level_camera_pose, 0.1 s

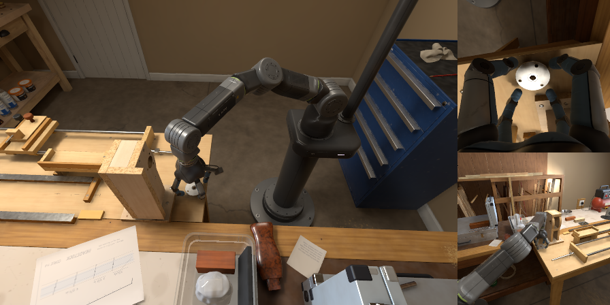R -117 672 413, 0 100 0, -83 0 -56, 75, tips 0 -45 147, 44 0 147, 0 45 147, -44 0 147. Camera 1560, 1 76 65, 100 -1 0
R471668353500600500417500444075t500500500i500500500m500500500r500500500

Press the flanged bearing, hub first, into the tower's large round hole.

R471669353500600500417500444075i501500500m500500499r499500500
